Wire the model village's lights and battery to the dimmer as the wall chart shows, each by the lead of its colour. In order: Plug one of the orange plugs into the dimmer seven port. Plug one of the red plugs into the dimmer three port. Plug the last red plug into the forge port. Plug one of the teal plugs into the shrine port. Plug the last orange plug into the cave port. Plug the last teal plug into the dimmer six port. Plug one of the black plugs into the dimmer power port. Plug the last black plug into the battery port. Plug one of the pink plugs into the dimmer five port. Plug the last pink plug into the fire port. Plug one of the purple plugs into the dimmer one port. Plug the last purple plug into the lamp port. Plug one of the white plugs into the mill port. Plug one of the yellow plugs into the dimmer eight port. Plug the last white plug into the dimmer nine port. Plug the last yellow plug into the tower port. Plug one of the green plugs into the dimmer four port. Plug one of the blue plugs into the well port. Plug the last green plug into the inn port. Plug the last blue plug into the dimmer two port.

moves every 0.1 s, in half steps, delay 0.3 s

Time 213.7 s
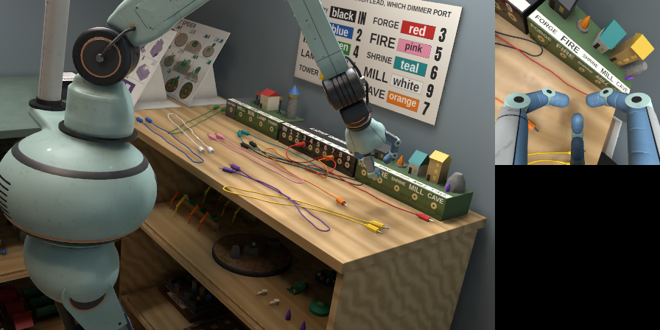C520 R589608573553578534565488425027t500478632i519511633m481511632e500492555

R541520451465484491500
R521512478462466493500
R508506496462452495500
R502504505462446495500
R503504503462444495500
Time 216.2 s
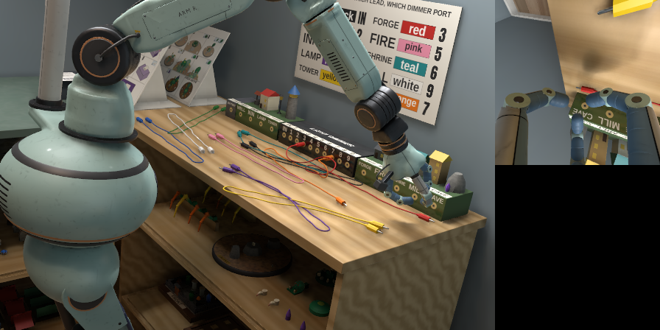C520 R610618552557582508476508597027t500478632i519511633m481511632e511506551

R503504503463446495500
R504502501462444495500
R504502501462444495500
R503502503463446495500
R501504503462446495500
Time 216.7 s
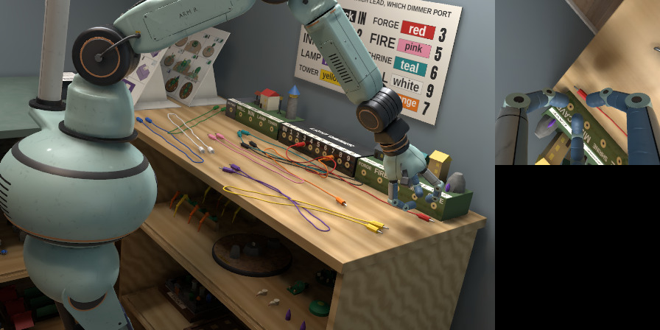C520 R611619552557582508434540563027t500478632i519511633m481511632e512507552

R502502501462446495500
R504502501462446495500
R504502501462444495500
R504504501463444495500
R504502501462444495500
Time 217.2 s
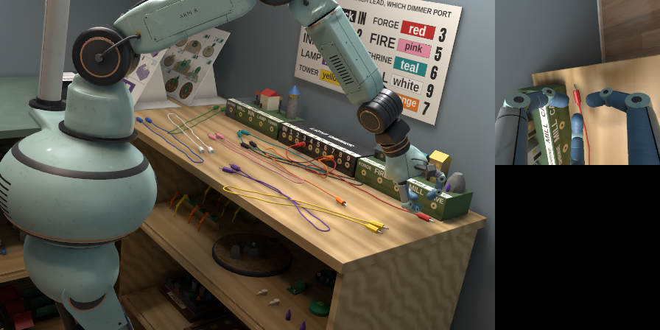C520 R612620553557582508418556512027t500478632i519511633m481511632e512508552

R504502501462446495500
R503502503463446495500
R504504501463446495500
R504502501463448495500
R502502501478468496500
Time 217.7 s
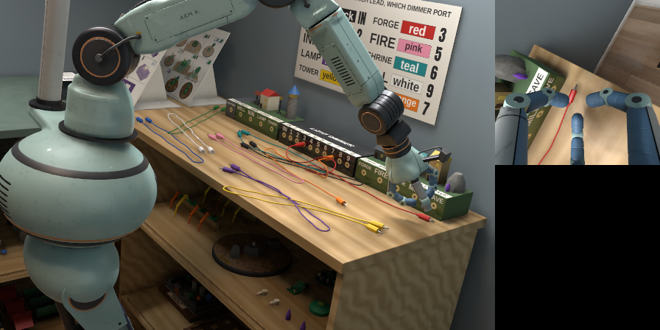C520 R613620553557582508434551445027t500478632i519511633m481511632e513509552

R500500500492490499500
hold
R500500500500500500500
hold
hold
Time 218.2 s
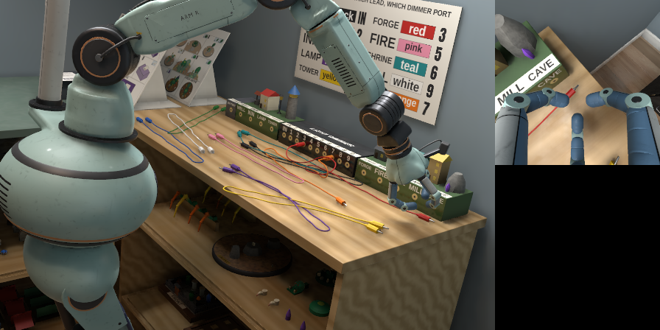C520 R613621553557582507456538419027t500478632i519511633m481511632e513510552

R502500501484476498500
R503502503468454495500
R503504503463446495500
R502504501463446495500
R502502501462446495500
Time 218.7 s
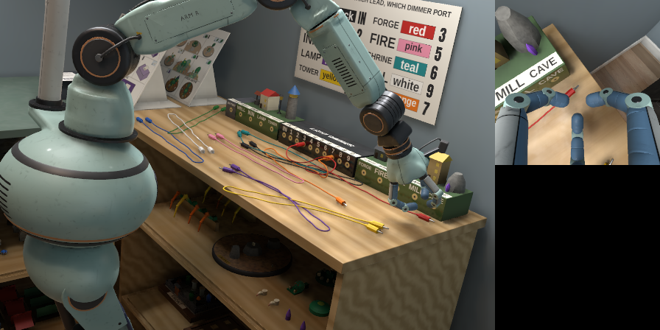C520 R613621553557582508467531411027t500478632i519511633m481511632e513510552

R504502501462444495500
R504502501463446495500
R504502501465450496500
R504502501472458496500
R502502501480472497500
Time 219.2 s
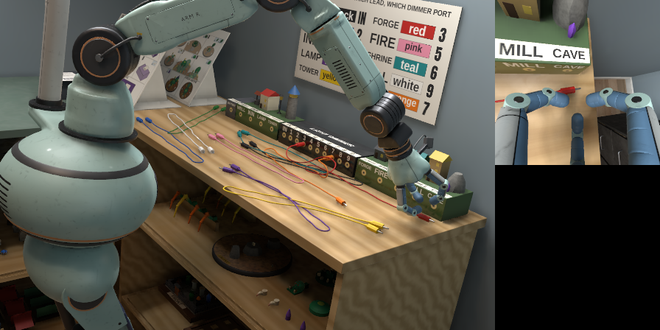C520 R614622554557582508518497402027t500478632i519511633m481511632e514511552

R500500500490486498500
hold
hold
hold
R516504502498496499500t500492500i507504500m493504500
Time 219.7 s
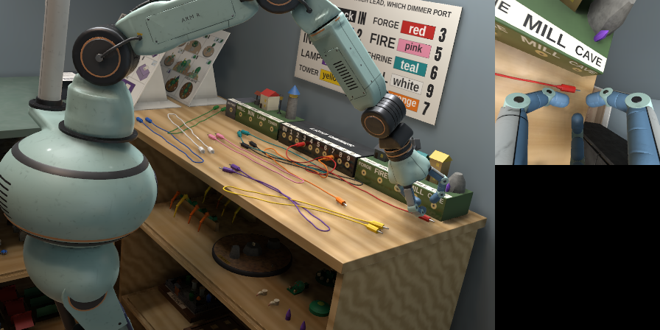C520 R615622554557582508544478413027t500478632i519511633m481511632e514512553

R533510503494490498500
R541512504492490497500
R539510504492490497500
R526516505494492500500
R513522505496494501500
R507522505
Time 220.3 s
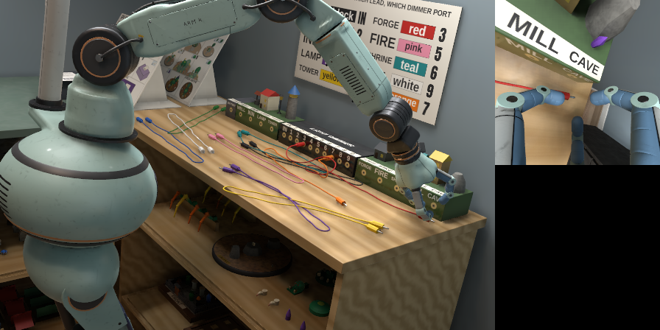C520 R619623555557581508548475416040t500472632i524514633m476514632e517517552

R503518503
R501512503500500500500
R500508500
R497504497499500502500
R493502495
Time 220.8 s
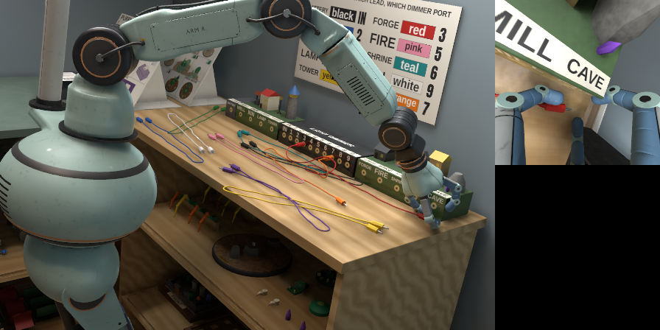C520 R624629556557582508552472420043t500470632i526515633m474515633e519524553

R488502491499500502500
R483502488501502504500
R478504484501504504500
R476502483501504504500t500499501
R475502482500502506500i498499499m502499499
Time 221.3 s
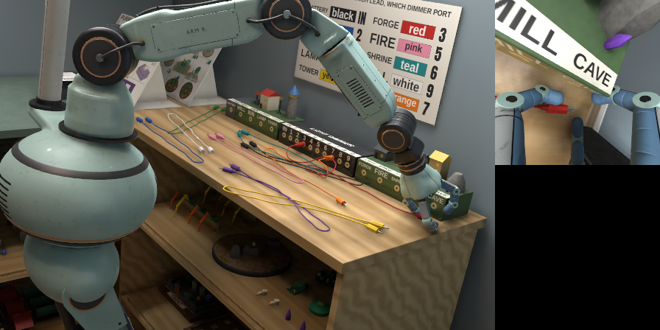C520 R623630555556582508552472420043t500470632i526515633m474515633e519523553

R476502483498502506500t500501500i495497498m505497498
R478502484499502504500t500506497i492495496m508496496
R479502486501502504500t500500499i502501501m498501501
R485502488t500498501
R492500493499502502500
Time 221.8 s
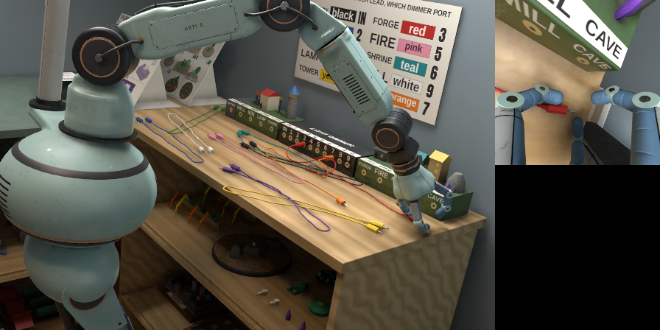C520 R616630550552585506551474418041t500470633i524514632m476514632e518519551

hold
R498502499
hold
hold
hold
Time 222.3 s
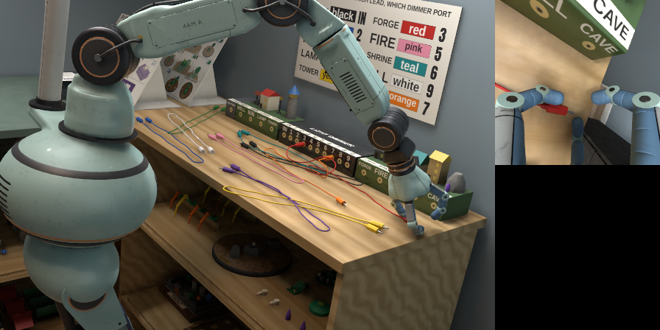C520 R613630548550586505550476417043t500471632i526515633m475515632e517517550

hold
Rt500499501
R500496500m499500501
R502484501501500498500m498500501
R498468499m499500500
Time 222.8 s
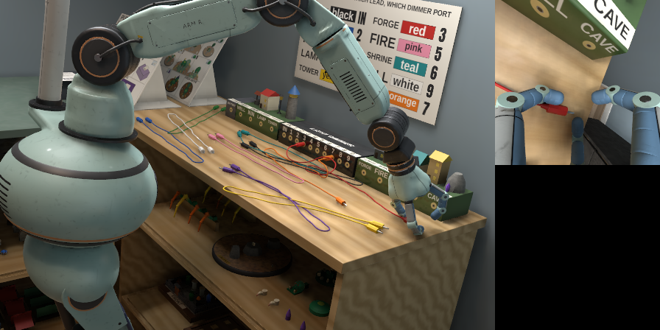C520 R613630548550586505550476417043t500470632i526515633m475515632e517517550

R489456494499500497500
R481452487505510498500t500507500i495497500m505498500
R473456480515526499500m505498500
R476468483529542502500m505498500
R488480491542556502500t500504499i495497499m505497499
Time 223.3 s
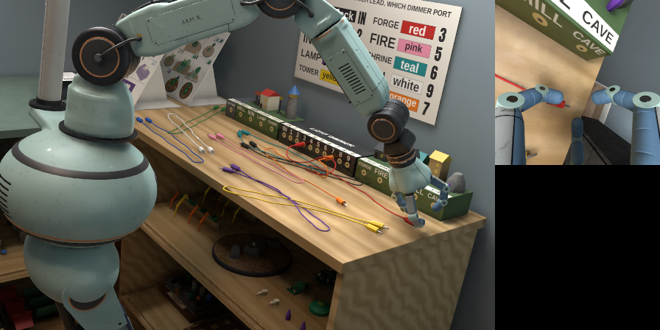C520 R612624547552586505550475417045t500470633i526515633m473515633e514512550

R497490497551570501500t500500499i497499499m502498499
R500490500559580500500t500502498i495497497m505497497
R497490501562582499500t500499500i499500500m501499500
R497490501564582500500t500501499i497498499m503498499
R497492503563584502500t500499501i500500501m500500501
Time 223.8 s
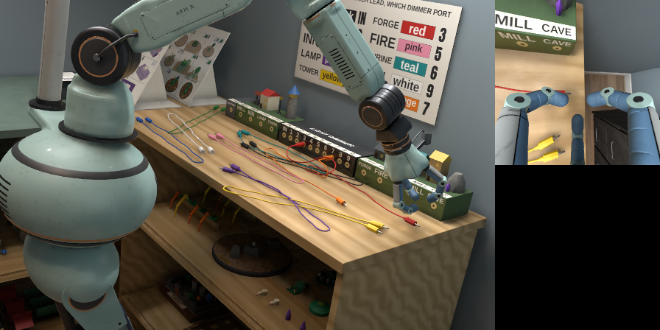C520 R608617544553584508516499401031t500477633i520512633m479512633e510505547

R499490504563582502500t500502499i497498499m503499499
R499490504563580502500t500501500i500500501m501500500
R499492502563582502500t500501501i502501501m499501501
R497494503565582502500t500500501
R496494505565580502500
